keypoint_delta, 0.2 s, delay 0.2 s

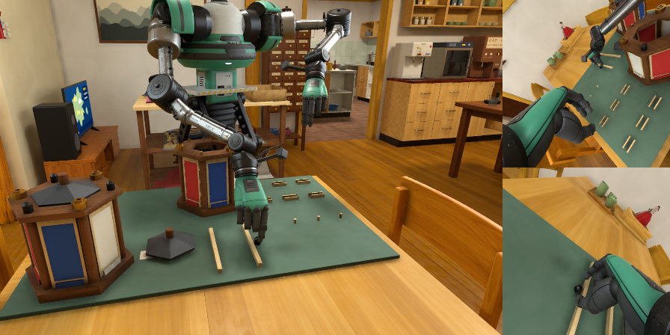R 15 423 708, 0 100 0, 23 0 -97, 21, tips 15 22 125, 15 72 125, 6 44 74, -10 40 66, -21 39 60. L 184 220 1054, 0 100 0, 19 0 98, 20, tips 15 -29 125, 24 -64 126, 6 -64 125, -10 -40 66, -22 -39 60. Base. Camera 468, 0 34 94, 100 0 0

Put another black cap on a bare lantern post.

R500506500502501490498501510t501509498i501491498m500500498r500500498l500500498 L500500500500500505499500496t501500500m499499499r500499500l500500500 B500500500
